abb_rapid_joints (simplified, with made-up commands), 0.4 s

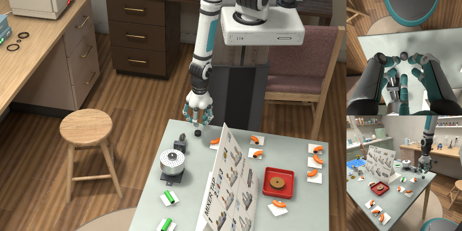R joints 36 43 127 3 11 -56, 358 -208 84, 0 0 -100, 96 29 0, 37, tips 0 -27 146, 26 -8 146, 16 21 146, -16 22 147, -25 -8 147. Torso joints 868. Base. Camera 1908 -345 1419, -76 2 -65, 2 100 0
MoveAbsJ [36.4,42.8,126.6,2.7,11.3,-55.9], v10, fine, tool0;
g_MoveTo 37.5;
Set_thumb [0.0,-26.9,146.5];
Set_index [25.8,-8.5,146.3];
Set_middle [15.9,21.3,146.2];
Set_ring [-15.7,21.6,146.5];
Set_little [-25.4,-8.4,146.6];
Set_torso [868.2];
Set_base [0.0,0.0,0.0];

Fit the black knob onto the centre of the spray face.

MoveAbsJ [36.1,52.2,122.4,2.1,6.1,-54.3], v150, fine, tool0;
g_MoveTo 36.6;
Set_thumb [0.0,-26.6,146.7];
Set_index [24.8,-8.5,146.3];
Set_middle [14.9,21.3,146.2];
Set_ring [-14.7,20.6,146.5];
Set_little [-23.4,-7.4,146.6];
Set_base [-0.1,0.0,0.0];
